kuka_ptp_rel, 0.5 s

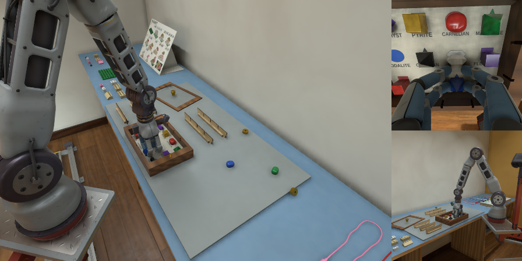R joints 26 25 138 1 18 110, 631 -160 796, 0 1 -100, -73 -69 0, 16, tips 18 -17 146, 18 16 145, -18 20 146, -18 -20 146. Torso joints 345. Base. Camera 53 -458 1402, 76 15 -63, 19 -98 0

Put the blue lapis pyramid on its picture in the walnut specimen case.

GRIP(31.5)
SET_thumb({thumb_x 0.0, thumb_y -7.3, thumb_z 2.0})
SET_index({index_x 0.0, index_y 8.1, index_z 2.2})
SET_middle({middle_x 0.0, middle_y 7.9, middle_z 2.0})
SET_ring({ring_x 0.0, ring_y -8.5, ring_z 2.0})
